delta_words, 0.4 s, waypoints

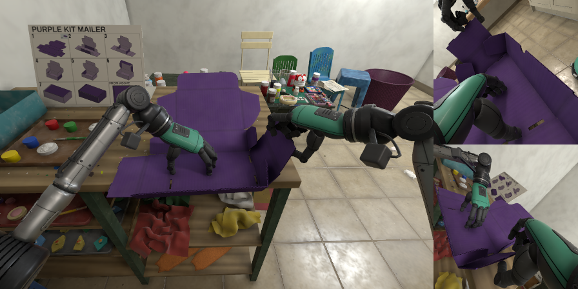R 147 290 349, -32 91 27, -68 -42 60, 29, tips 16 16 107, 16 77 107, 7 44 74, -10 40 66, -22 39 60. L -64 389 364, 1 100 0, -100 1 -2, 79, tips 15 1 124, 21 -93 125, 4 -93 124, -12 -95 122, -28 -96 107. Base. Head -2 26. Camera 1205, 0 64 77, 100 -1 0

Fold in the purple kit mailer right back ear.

R left 67 up 13 near 4 tipaway 0 open 1t500501500i500500500m500500500l500500500 L left 1 down 11 near 1 tipnear 1 close 1t500498501i500500500m500500501r500500500l501500500 B500500500
